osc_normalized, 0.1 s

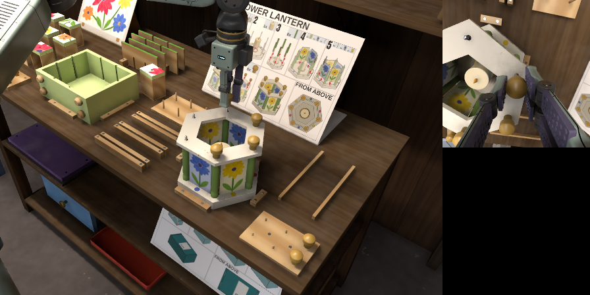R 650 -360 183, 0 0 -100, 97 -24 0, 23. Camera -140 -526 701, 75 17 -64, 25 -97 4

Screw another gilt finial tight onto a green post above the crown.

[0.000, 0.002, -0.027, 0.000, 0.000, 0.000, 0.99]
